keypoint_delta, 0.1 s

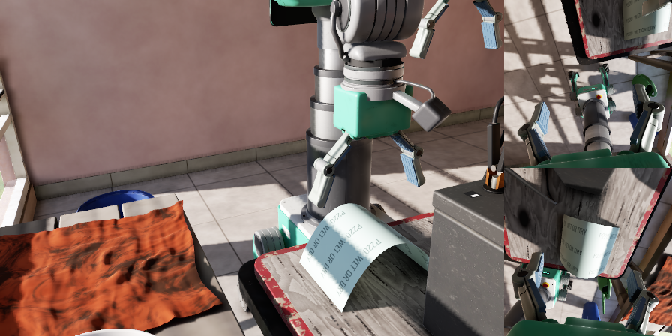R 128 243 507, 0 100 0, -94 0 -34, 116. L 297 110 693, 0 100 0, -94 0 -34, 116. Camera 975, -2 37 93, 100 6 0

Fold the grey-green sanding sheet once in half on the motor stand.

R500507500493499498506500502 L500500500500500500500500500
